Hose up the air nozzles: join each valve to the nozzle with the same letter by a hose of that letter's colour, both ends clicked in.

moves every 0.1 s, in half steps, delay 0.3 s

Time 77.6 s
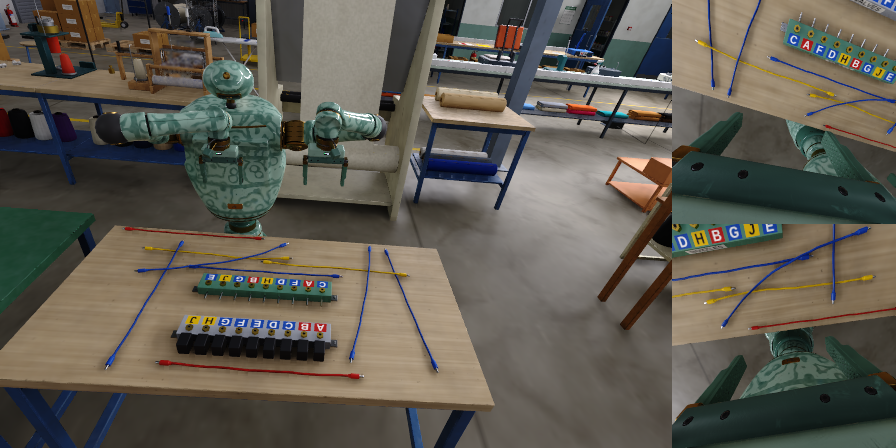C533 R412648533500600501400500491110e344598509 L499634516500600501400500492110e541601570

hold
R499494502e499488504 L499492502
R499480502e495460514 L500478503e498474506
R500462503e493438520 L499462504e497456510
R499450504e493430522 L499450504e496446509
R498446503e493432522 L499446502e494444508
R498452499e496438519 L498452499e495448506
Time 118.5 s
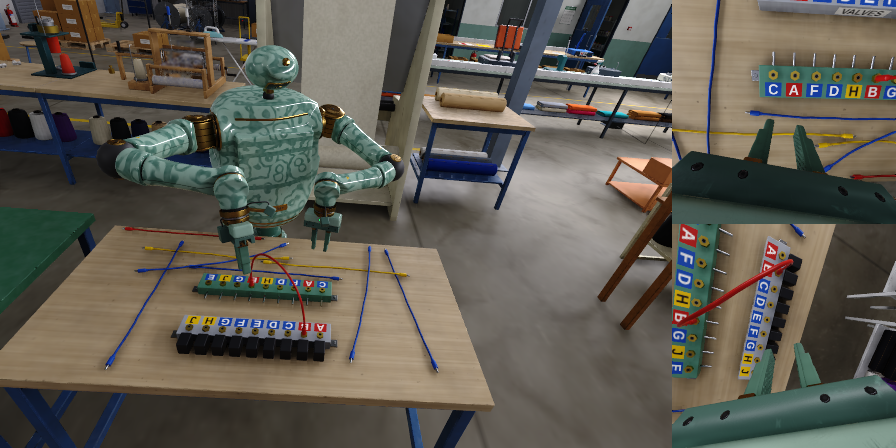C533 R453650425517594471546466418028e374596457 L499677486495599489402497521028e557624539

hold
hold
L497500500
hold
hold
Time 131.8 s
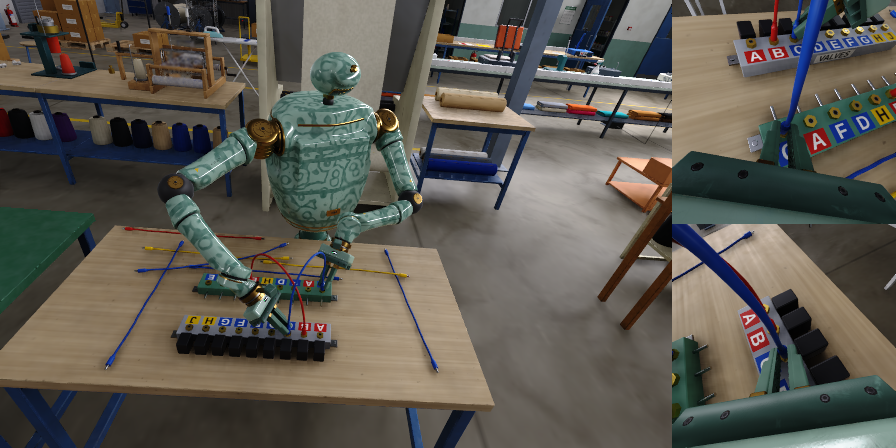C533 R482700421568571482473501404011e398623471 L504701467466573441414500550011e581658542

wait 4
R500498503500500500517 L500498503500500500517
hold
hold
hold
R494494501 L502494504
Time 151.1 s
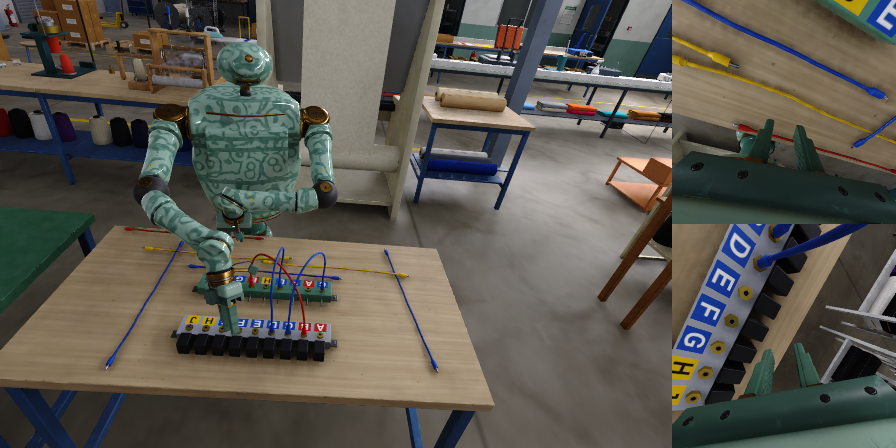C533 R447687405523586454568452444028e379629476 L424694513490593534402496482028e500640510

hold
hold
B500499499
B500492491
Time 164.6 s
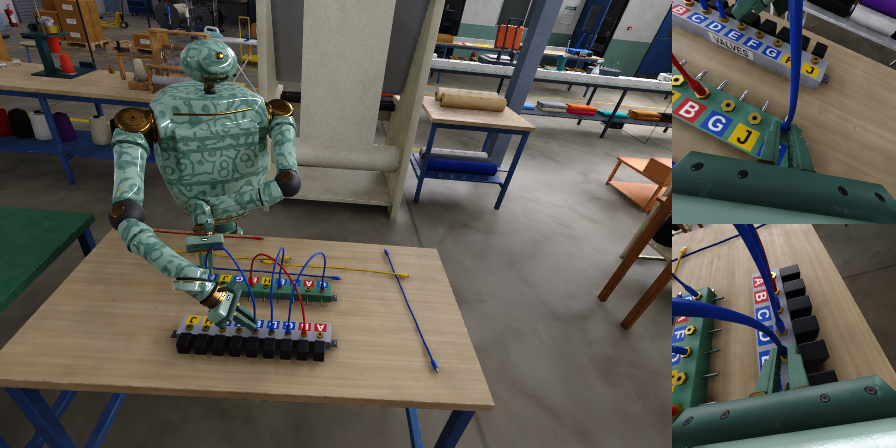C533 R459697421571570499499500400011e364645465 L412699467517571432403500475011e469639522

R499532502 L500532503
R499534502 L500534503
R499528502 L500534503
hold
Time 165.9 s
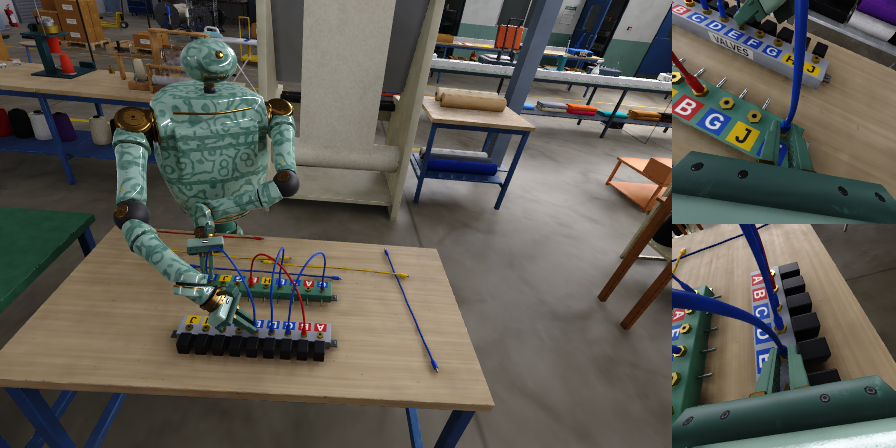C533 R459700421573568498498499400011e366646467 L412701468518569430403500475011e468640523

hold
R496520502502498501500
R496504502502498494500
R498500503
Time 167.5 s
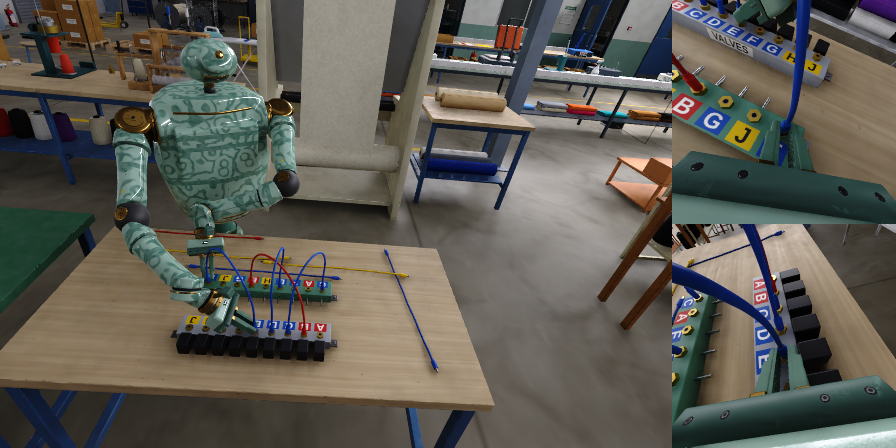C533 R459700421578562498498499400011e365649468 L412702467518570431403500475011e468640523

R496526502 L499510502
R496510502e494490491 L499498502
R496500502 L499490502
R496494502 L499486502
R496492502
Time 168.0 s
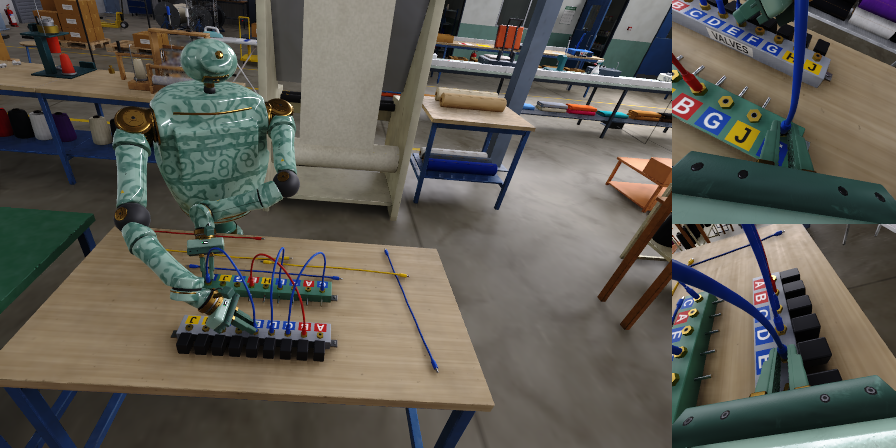C533 R459700421577563498498500400011e363648467 L412702467518571432403500475011e468640523

L500484503
hold
hold
R499496504 L499496504500500500500
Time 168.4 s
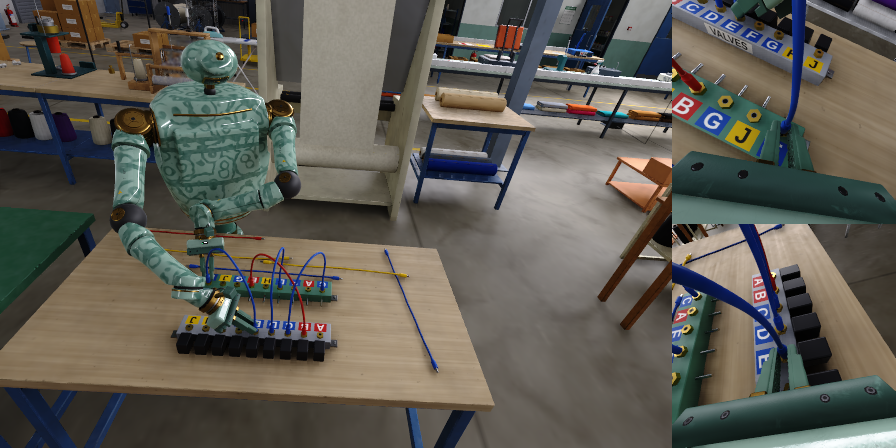C533 R459700421575566499499500400011e363647467 L412702467517573434403499475011e469639522

hold
hold
hold
R499496502500500500500 L500498503
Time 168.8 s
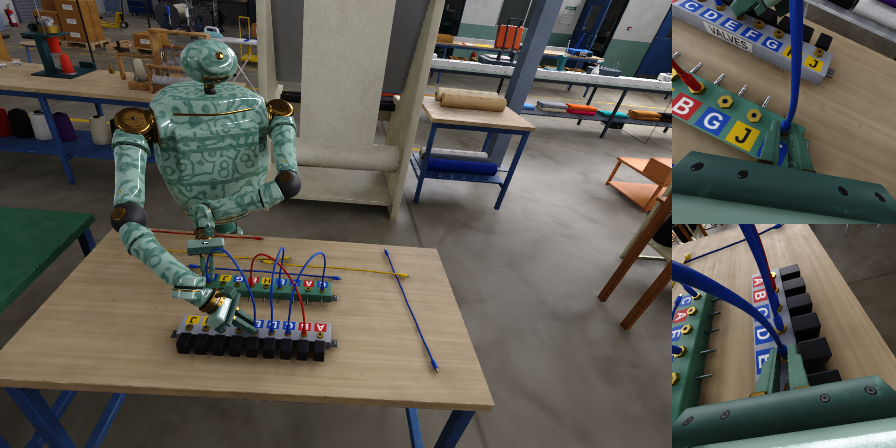C533 R459700421575566499498500400011e364647467 L412702467516574435403499475011e469639523

hold
hold
hold
hold
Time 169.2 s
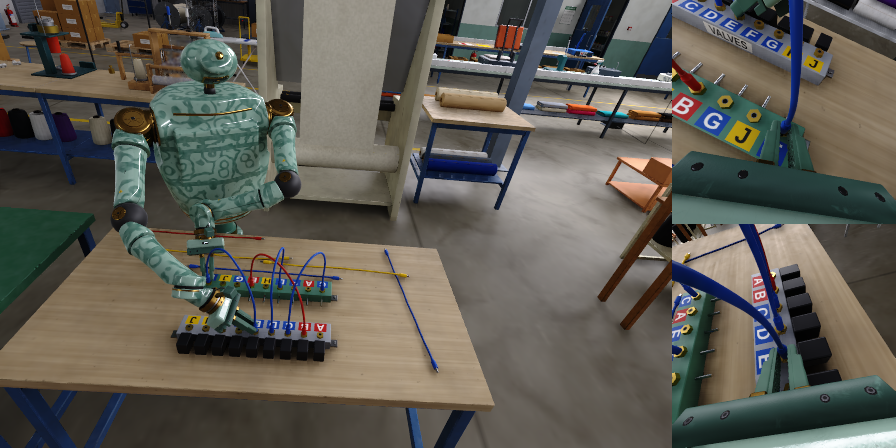C533 R459700421575566499498500400011e364647467 L412702467516574435403499475011e469639523

R499498502
hold
hold
hold
R500498503500500500517 L499498502500500500517
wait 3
R493496500 L499494504498500499500
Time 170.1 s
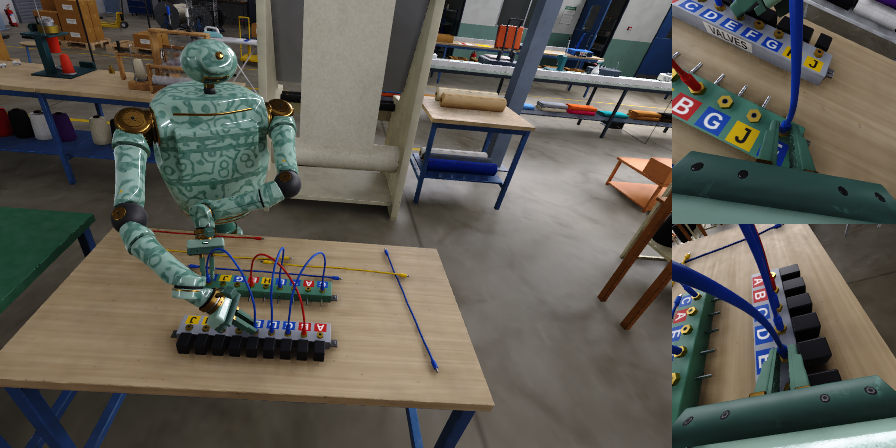C533 R459700421575566499498500400028e364647467 L412702467516574434403499475028e469639523

R480482500 L496476515495500496500
R469470502499498502500 L494462525498502496500
R459460502497496510500 L493460530506506495500
R444458505494494521500 L500464533516510492500
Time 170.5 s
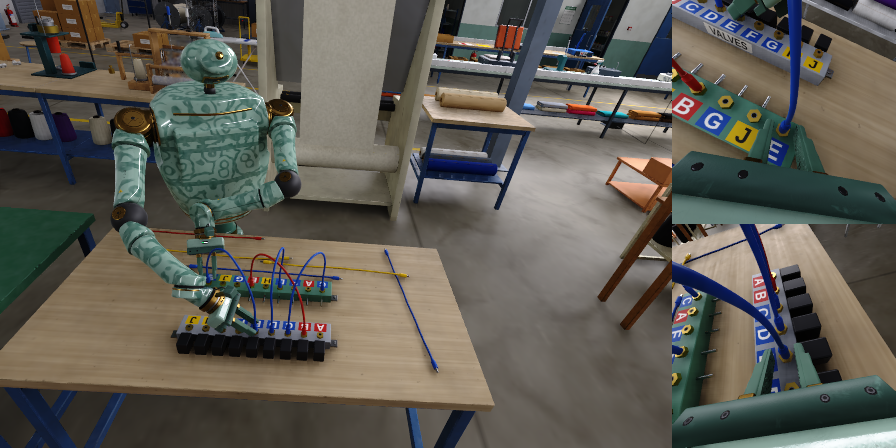C533 R458699421575566499498500400028e361647466 L412701468517573434403499475028e470639523

R414464511491492536500 L513470540530518487500e521460488
R390474517488488546500 L520476547540526483500
R378482523487488548500 L523482552544528481500
R374492528488488549500 L528488556544528481500
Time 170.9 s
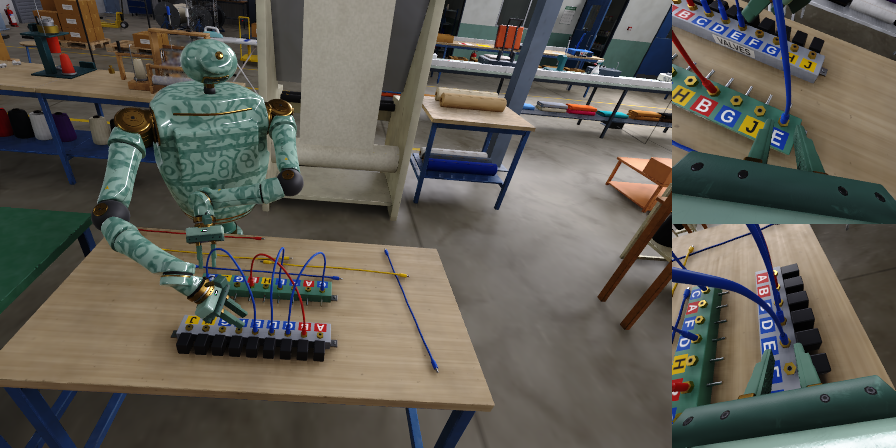C533 R447691422567574499502497400028e348640461 L411693475516577439402506482028e473634521

R375498533490488547500 L532494557544526481500
R374502538490488547500 L536498559547526480500
R376506542490488547500 L536500562547528480500
R378508546490488547500 L538500563544528481500
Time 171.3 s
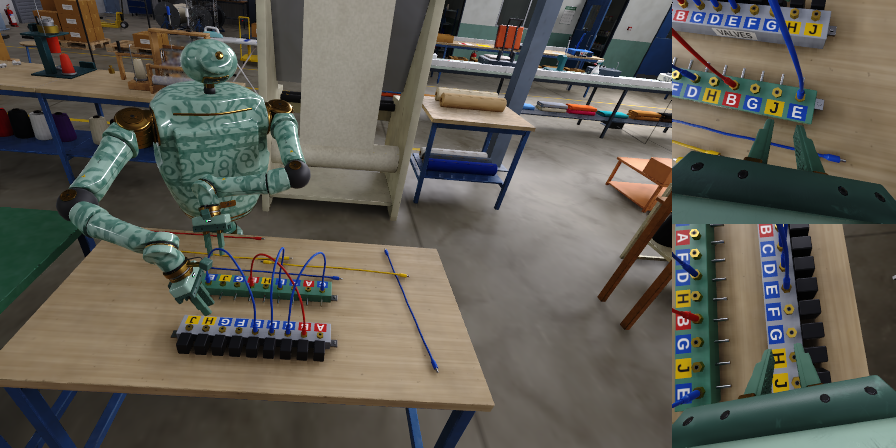C533 R417688429534594494514489402028e332630458 L418689488518592465403523511028e478626520

R380510550490488547500 L540504567544528481500
R383510552490488547500 L541508568544528481500e506488499
R384512558488488549500 L543510570544528481500e503494500
R386512562488488549500 L544510571546526479500e498494499
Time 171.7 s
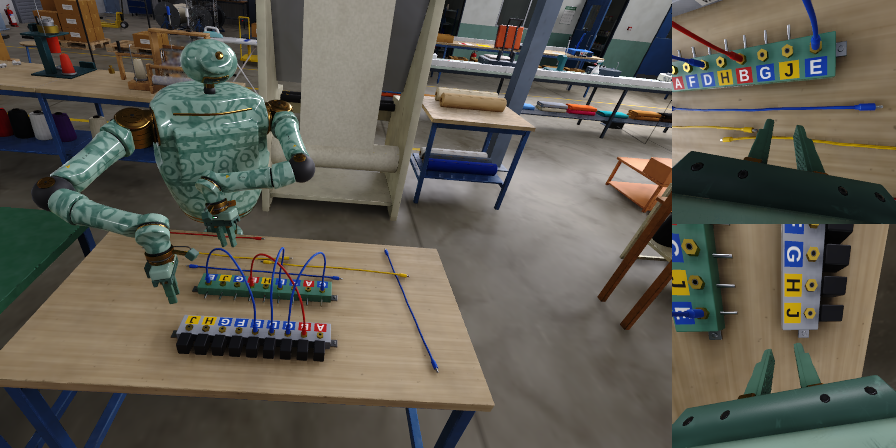C533 R394690437505599488525487404028e320625460 L425689500526596489411528536028e481621520

R389512564488488546500 L546512572546526479500e494498498
R392514571488488546500 L548516573544528481500e494502498
R395516576490490547500 L548520576544528481500e496510499
R405516574489490544500e512508497 L548520573542526481500e490516500
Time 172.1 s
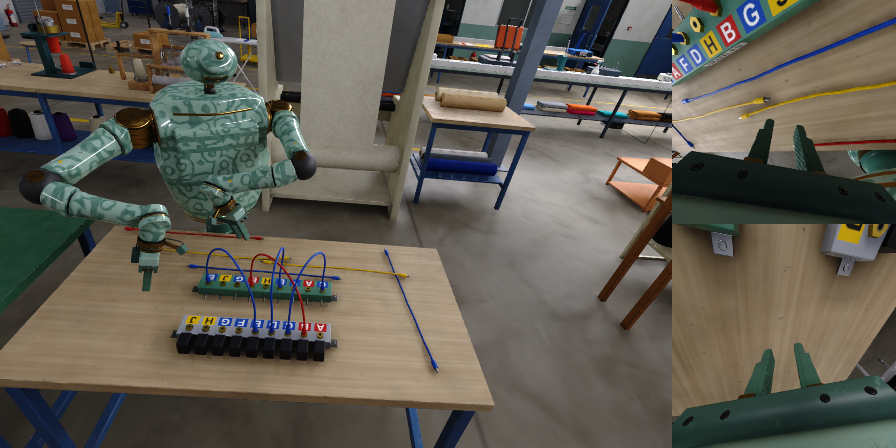C533 R369693450473594478538490408028e313623463 L435691515540591513426524563028e481620520

R424514565491490536500 L540522563536522485500
R445512554494494528500 L531522548527516488500
R465514536496496519500 L522522531517510490500
R480512520499498512500 L512518517511506496500
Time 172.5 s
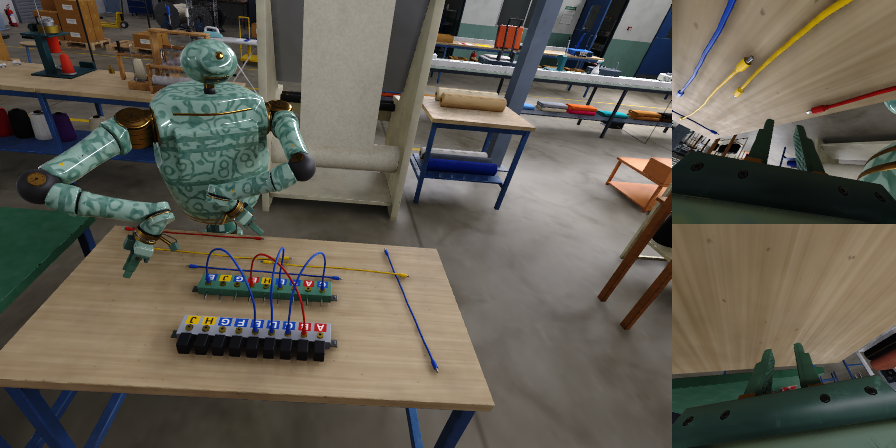C533 R347696466447579468548496412028e314625463 L445695530556578529443510582028e480623520

L505510506
R498500503500500503500
hold
hold
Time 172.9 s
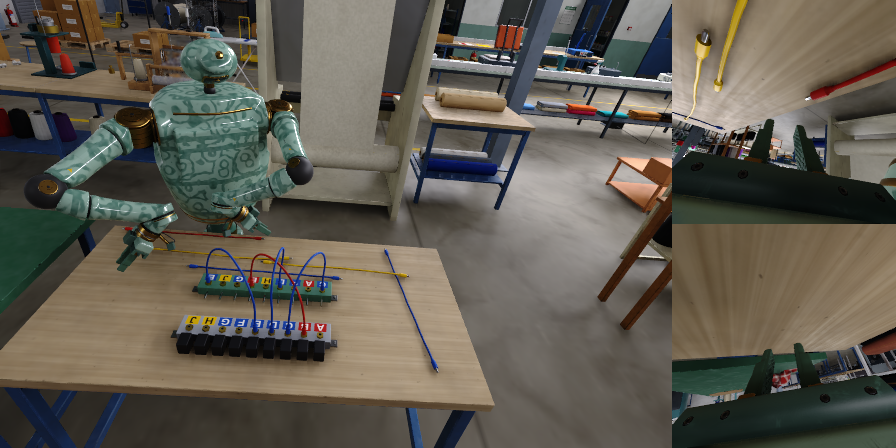C533 R340699473439571464550500414028e317627462 L449699536562571534450502586028e479626520

B499501498
B497503489
B493507475
B489512461
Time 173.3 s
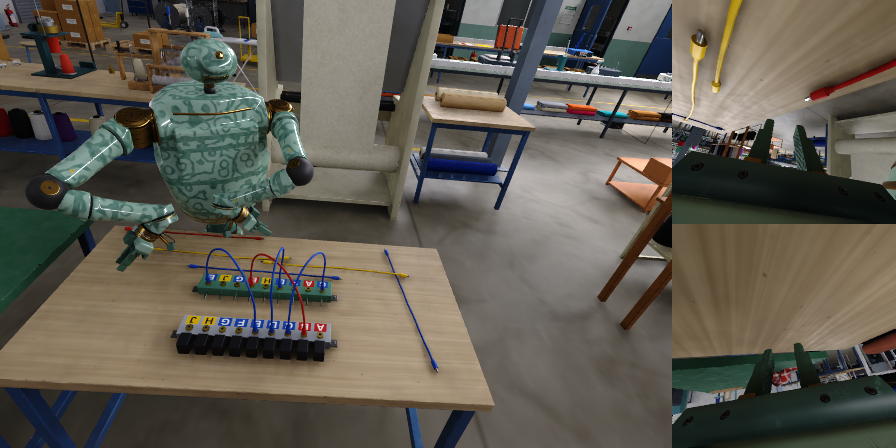C533 R340699473439571464550500414028e318627462 L449699536562571534450502586028e479626521

B485516449
B483519439
L500500503 B481521432
B480522429
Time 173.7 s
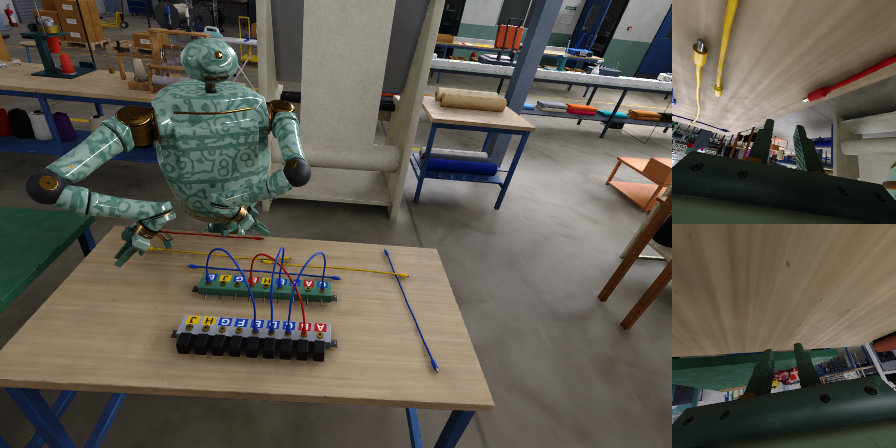C533 R333699483436571470543500409028e308627477 L447699536564571528457502590028e475626518

B481522428
B482521431
B483519438
R501500498 B485517447
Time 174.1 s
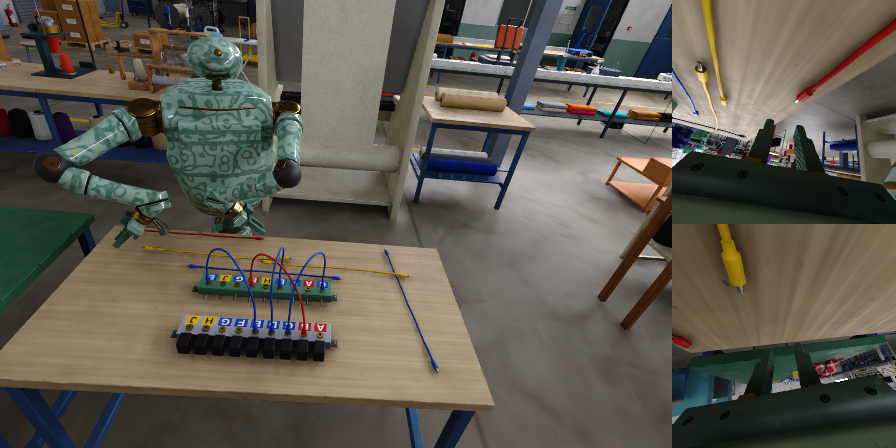C533 R321699509431571484523500403028e295627510 L444700538569571514477502597028e466626514

B488513458
B491508472
B496504487
hold
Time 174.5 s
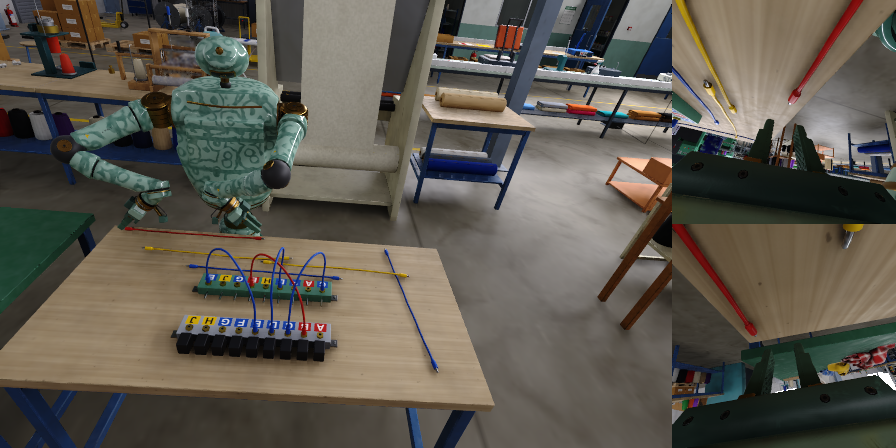C533 R315699534429571497505500400028e290627536 L441699540570571502495502600028e459626512

hold
hold
hold
hold
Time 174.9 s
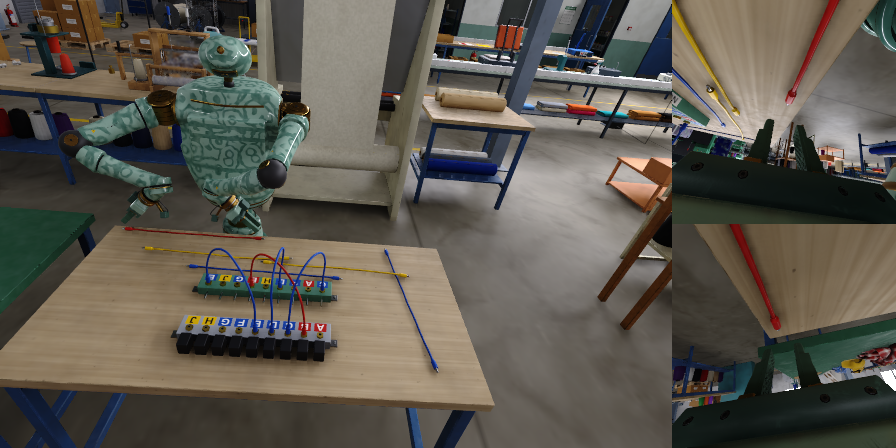C533 R314699538429571499501500400028e289627540 L440700540570571499499502600028e458626511

hold
R498516503500496500500 L499516502503500500500
R495534506500492500500 L498534503
R495540506500494500500 L498540503503500500500
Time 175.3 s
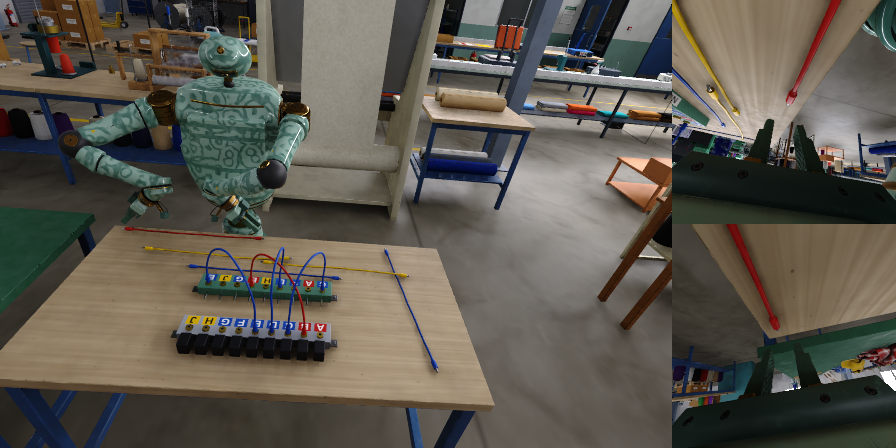C533 R314699538429571499501500400028e289627540 L440700540570571499499502600028e458626511

R498538503498496499500 L499538502
R502532501 L500532500
R502524501500498500500 L500524500
R502518501 L500516500
